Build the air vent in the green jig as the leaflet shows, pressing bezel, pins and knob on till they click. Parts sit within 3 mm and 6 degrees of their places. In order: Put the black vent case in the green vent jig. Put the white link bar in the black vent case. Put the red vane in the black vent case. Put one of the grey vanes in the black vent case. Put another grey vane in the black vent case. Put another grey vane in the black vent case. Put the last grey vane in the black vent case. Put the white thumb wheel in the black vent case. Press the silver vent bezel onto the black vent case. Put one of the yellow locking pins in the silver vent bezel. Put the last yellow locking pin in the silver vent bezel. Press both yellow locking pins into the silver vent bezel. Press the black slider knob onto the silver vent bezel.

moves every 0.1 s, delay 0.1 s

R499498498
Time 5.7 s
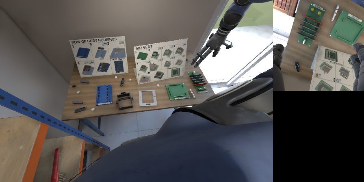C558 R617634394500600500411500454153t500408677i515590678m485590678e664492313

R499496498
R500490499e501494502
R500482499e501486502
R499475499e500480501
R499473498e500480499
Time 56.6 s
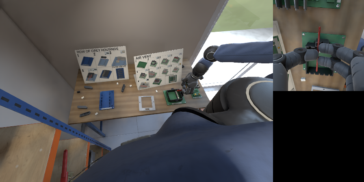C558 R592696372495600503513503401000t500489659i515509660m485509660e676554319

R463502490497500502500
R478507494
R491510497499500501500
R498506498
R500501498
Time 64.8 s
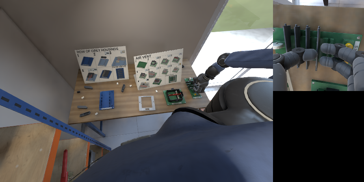C558 R631711388498599514512514402000t500488659i515511660m485511660e680553309

Rt500500499i500499499m500499499
Rt500502498i500498499m500498499
Rt500503497i500497498m500497498
hold
hold
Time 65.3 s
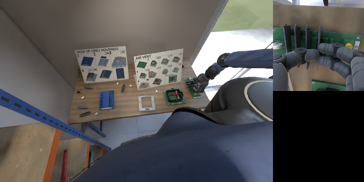C558 R631711388498599514512514402000t500490658i515509660m485509660e680553309

hold
hold
hold
R500498498
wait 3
R499492498
R499484497e504501489
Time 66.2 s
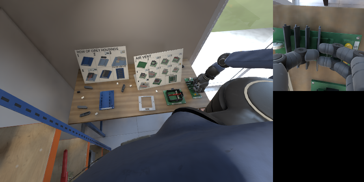C558 R631711388498599514512514402000t500490658i515509660m485509660e680553308

R499472497e506501482
R497465497
R487469496499500500500
R475479495498500501500
R460489494496500501500
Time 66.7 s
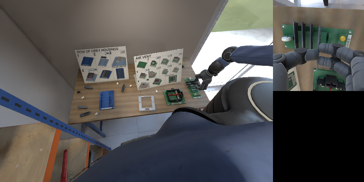C558 R625696386497599513512513402000t500490658i515509660m485509660e682552301

R450496492495500501500e489504532
R445499490495499501500e487507535
R445499489495499502500
R446498489495500502500
R447499488495500502500
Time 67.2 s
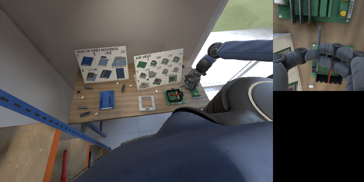C558 R600695382495600505512506401000t500490658i515509660m485509660e675554319

R453500490496499502500
R464502493497499501500
R478506495
R491510497499500501500
R498507498
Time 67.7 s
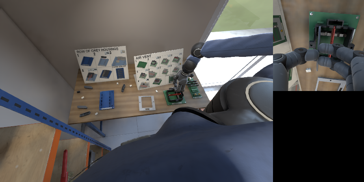C558 R581698378493600500513501401000t500490658i515509660m485509660e668556333

hold
hold
R499501498
R499504497501501500500
R500505497
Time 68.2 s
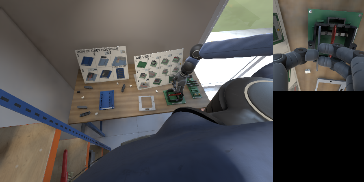C558 R581700378493600500513501401000t500490658i515509660m485509660e668557334

R500504498
R500503499
R500502499
R500501498
R500501498
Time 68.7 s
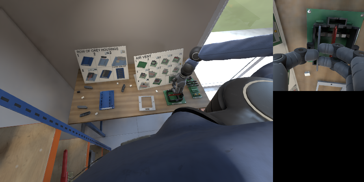C558 R581703378493600500512501401000t500490658i515509660m485509660e667557334

R501500499
R501500499
R500501499499500500500
R499502499498500499500
R498503499499500497500
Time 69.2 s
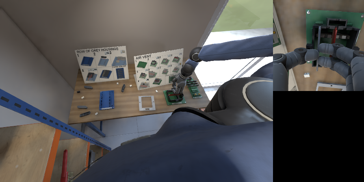C558 R582704378493600499512500401000t500490658i515509660m485509660e666558336

R497503499500500495500
R498502498501500495500
R498502499501500496500
R499502498
R499501498e497498505
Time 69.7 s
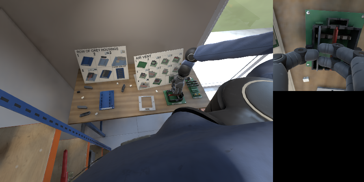C558 R581706378500600499512499401000t500490658i515509660m485509660e663559341

hold
R499499499
R500499499
hold
Rt500502499m500498499
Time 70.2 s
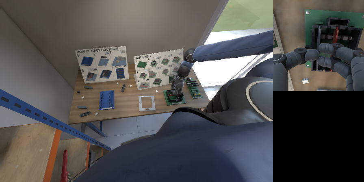C558 R581707377500600499512499401000t500489658i515509660m485509660e662558342

Rt500501500i500499500m500499500
R499498499t500499500i500501500m500501500
Rt500498500i500503500m500503500
hold
Rt500498500
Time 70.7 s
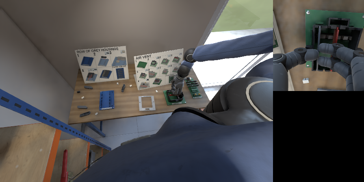C558 R581707378500600499512499401000t500488658i515510660m485511660e662559342

hold
R500497498t500499500
R500495498
R499491499
R500485499t500498500i500502500m500502500
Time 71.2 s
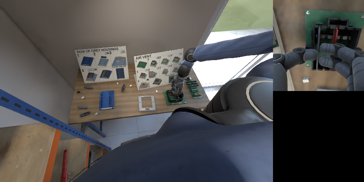C558 R581704378500600499512500401003t500487658i515512660m485512660e663558341

R502478499
R505473500t500498500
R514479503501500500500
R526489507502500500500
R537496511503500500500
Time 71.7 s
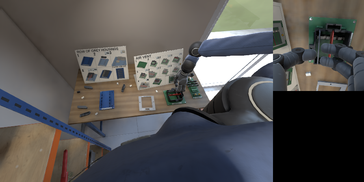C558 R588695380499600501512501401007t500485659i515514660m485514660e669556331

R544498512504500500500
R547498513505500501500
R547498513505500501500e516498463
R547498514505500500500e514498468
R546499514505500500500e511499471
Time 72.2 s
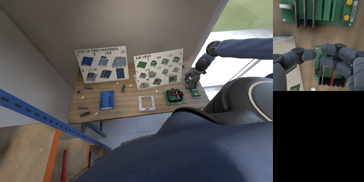C558 R615695389498600509512510401007t500485659i515514660m485514660e678554313

R543502512504500500500e509498477
R538505511504500500500e506499483
R527511507503500500500
R515517503
R506517501
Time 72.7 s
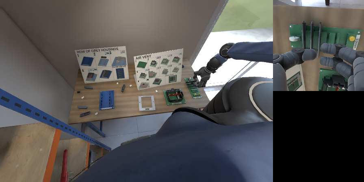C558 R630701393498599513512513402007t500485659i515514660m485514660e681553307

R501513500
R499506499
R499501498501500500500
hold
hold
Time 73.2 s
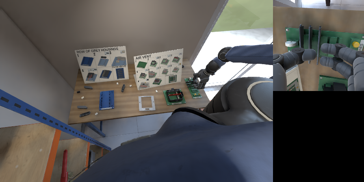C558 R631705393498599514512514402007t500485659i515514660m485514660e680553308

R499504500
R499511501
R499512501
R500509500
R500505498
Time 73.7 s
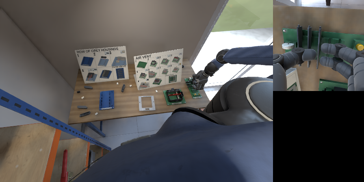C558 R631710394498599514512514402007t500484659i515514660m485514660e679554312

R500502496
R499500496
hold
hold
Rt500505500i500496500m500496500
Ri500495500m500495500
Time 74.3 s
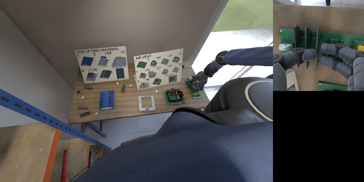C558 R630711394498599514512514402006t500485659i515513660m485513660e678554313

Rt500505500i500495500
Rt500504500i500495500m500495500
Rt500501499i500499499m500499499
Rt500502498i500498498m500498499
Rt500503497i500498498m500498498
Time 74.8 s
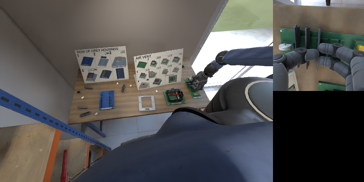C558 R630711394498599514512514402000t500489659i515509660m485509660e678554312

Ri500497499
hold
R500497499
R500492498
R500485497
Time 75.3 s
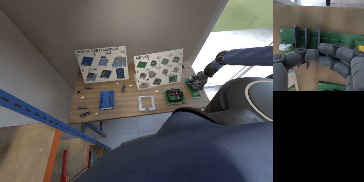C558 R631710393498599514512514402000t500489658i515509660m485509660e679554311

R499474497e505501485
R498466497e506501482
R491468493499500500500e504501487
R482476487498500500500
R471486480497500500500
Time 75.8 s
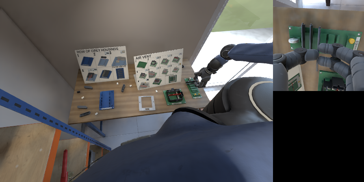C558 R628697392498599514512514402000t500489658i515509660m485509660e682553303

R462494474496500501500
R457499470496500502500
R457499469496500502500e494502513
R457498468496499501500e493505515
R456498469496499501500e494504518
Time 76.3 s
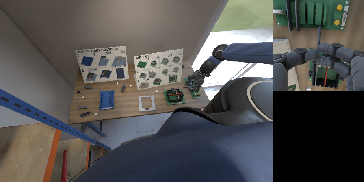C558 R607695377496600507512508401000t500489658i515509660m485509660e680554309

R456499469495500502500
R459500470495500502500
R465501475496500502500
R473504481
R485508488498500501500
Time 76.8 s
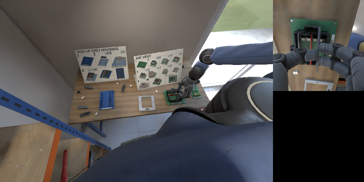C558 R585696361493600501512501401000t500489658i515509660m485509660e675555321

R493511494
R498507498
hold
hold
R499501498497500500500
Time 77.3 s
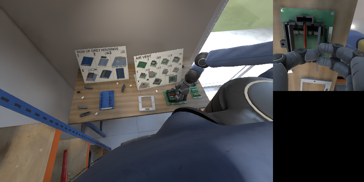C558 R583700360493600499512500401000t500489658i515509660m485509660e673555324

R499504499493500499500
R500504500
R499504500498500500500
R500503498
R500502498
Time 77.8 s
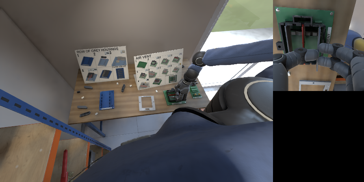C558 R583702360493599493512493401000t500489658i515509660m485509660e671556328

R500501498
R500500499
R501500499
R501501499
R500501498502500500500
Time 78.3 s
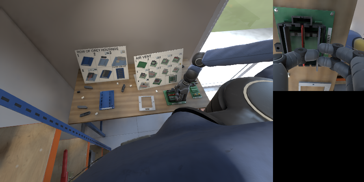C558 R584704360493599493512494401000t500489658i515509660m485509660e671556329

R500502498503500500500
R499502497504500498500
R498503497505500495500
R497503498504500495500
R497503499501500497500
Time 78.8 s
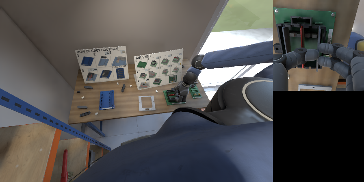C558 R584706360498600499512500401000t500489658i515509660m485509660e669557332

R498502499i500496497
R500501499
hold
hold
hold
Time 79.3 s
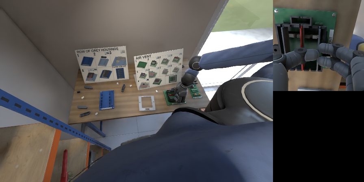C558 R583707360499600499512499401000t500489658i515509660m485509660e668558333

Rt500502500i500498499m500499500
Rt500500501i500500501m500499500
Rt500498500i500502500m500502500
Ri500503500m500503500
hold
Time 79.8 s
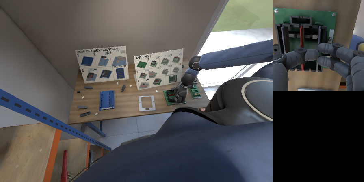C558 R583707360499600499512499401000t500489659i515510660m485509660e668558333

Rt500498500i500502500
R499498499t500499500
R499497499
R499492498
R500486498
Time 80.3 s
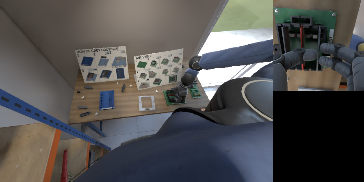C558 R583706360499600499512499401003t500487658i515512660m485512660e669557332

R501479499t500498500i500502500m500502500
R503473502501500500500
R511475508
R522485517502500499500
R531494526503500500500e512498474
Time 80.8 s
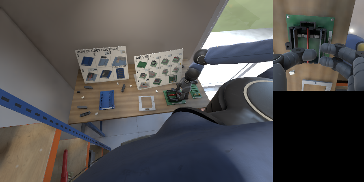C558 R591695366499600502512502401007t500485658i515514660m485514660e674555323

R537498531503500500500e512500474
R541499534504500500500e511499476
R541498534505500500500e508498479
R541498534505500500500e508499481
R541498534505500500500e506499485
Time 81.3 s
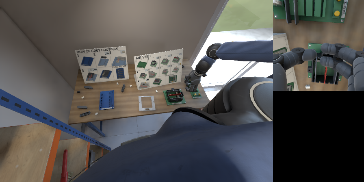C558 R610695383498600507512508401007t500485658i515514660m485514660e679554311

R540499533505500500500e504499489
R539501531504500500500e503500493
R531507526504500500500
R520516517
R510520508
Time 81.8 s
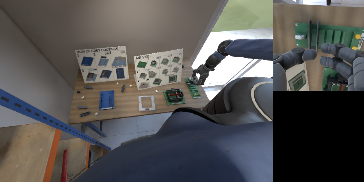C558 R629701399498599513512513402007t500485658i515514660m485514660e679554310

R503518502
R500512499
hold
R499499498501500500500
hold
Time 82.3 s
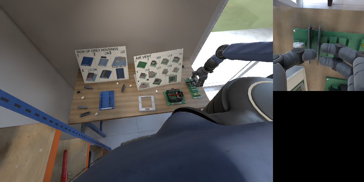C558 R630705399498599514512514402007t500485658i515514660m485514660e678554313

hold
R499504500
R499510501
R499510501
R499508500
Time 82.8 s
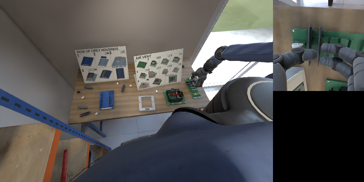C558 R630709400498599514512514402007t500485658i515514660m485514660e677555316

R499506497
R500503496
hold
hold
Rt500505500i500495500m500496500
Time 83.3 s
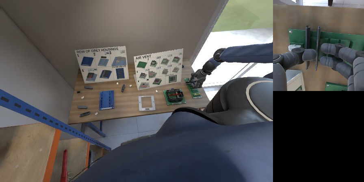C558 R630711400498599514512514402007t500485658i515514660m485514660e676555317

Rm500495500
Rt500505500i500495500
Rt500504500i500496500m500495500
Rt500501499i500498499m500499499
Rt500502498i500497498m500498499
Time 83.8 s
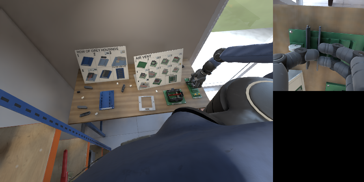C558 R630711400498599514512514402000t500490659i515509661m485509661e677555317

Rt500503497m500498498
Rt500504498i500497498m500497499
hold
R499497498
R499493497
R500486497
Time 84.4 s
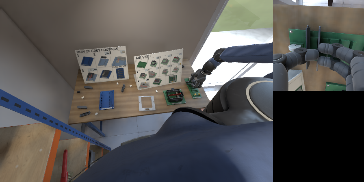C558 R630711399498599514512514402000t500489659i515509660m485509660e677555316

R500475498
R498467498e506500484
R492469494499500500500e505502487
R483475490498500500500
R471486484497500501500
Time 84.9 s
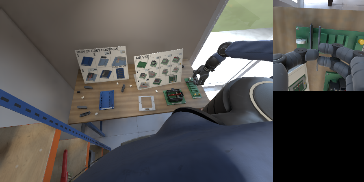C558 R627697398498599514512514402000t500489659i515509660m485509660e680554308

R461495480496500501500
R456498477496500501500
R455498475496500501500
R455499474496499502500
R456498475496499502500
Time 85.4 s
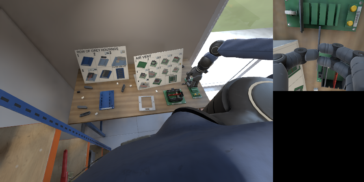C558 R604695385496600507512507401000t500489659i515509660m485509660e677554316

R455498475495500502500
R457499476495500502500
R463502480
R473505485497500501500
R485508490
